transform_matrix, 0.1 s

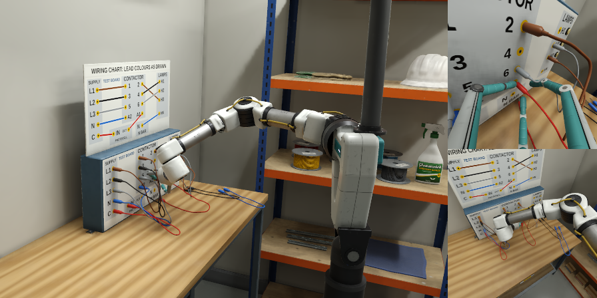R 699 -464 954, 40 -82 -41, -91 -30 -29, 36, tips 0 -22 199, 21 13 200, -22 15 201. Base. Camera 270 1229 1525, 10 -97 -24, -99 -11 5
matrix: -0.113 -0.910 0.398 0.699 -0.492 -0.297 -0.818 -0.464 0.863 -0.288 -0.415 0.954; gripper: 0.036; thumb: 0.000 -0.022 0.199; index: 0.021 0.013 0.200; middle: -0.022 0.015 0.201
base: 0.000 0.000 0.000

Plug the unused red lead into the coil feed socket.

matrix: -0.113 -0.914 0.389 0.689 -0.482 -0.292 -0.826 -0.464 0.869 -0.280 -0.408 0.954; index: 0.026 0.014 0.201; middle: -0.019 0.011 0.200
